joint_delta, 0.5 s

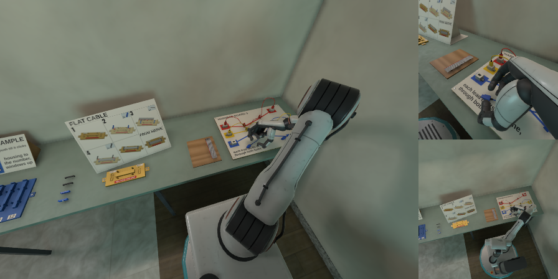R joints 55 42 95 -109 -87 113, 453 -271 864, -22 50 -84, 92 40 0, 15, tips 25 41 155, 25 92 156, 9 62 105, -14 57 94, -30 56 84. Torso joints 518. Base. Camera 13 133 1580, 59 -18 -79, -29 -96 0

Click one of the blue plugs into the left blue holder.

R487526513507560457499t499499500i499499500m500500500r500500500l500500499 B500500500
